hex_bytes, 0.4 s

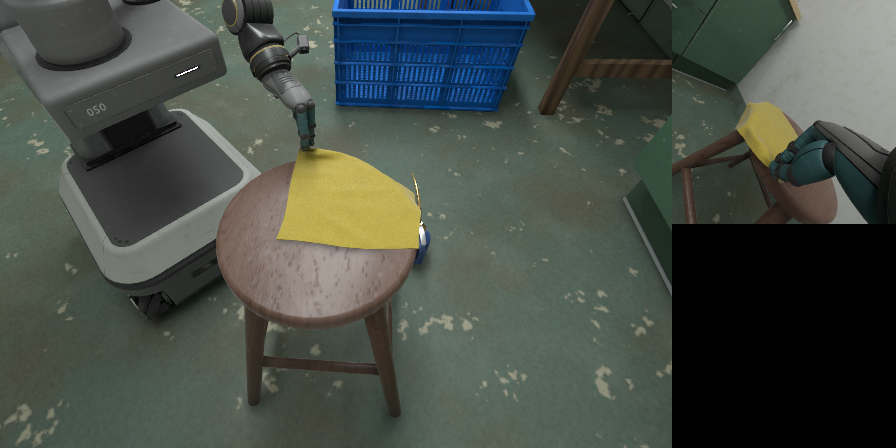R -57 408 475, 15 95 -27, 46 -30 -84, 0, tips 11 35 104, 18 37 104, 2 41 107. Camera 879, -2 80 60, 100 3 0

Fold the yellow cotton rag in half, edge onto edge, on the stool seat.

80480C7BD80080080083D7F869B82280C95081B80193C80E
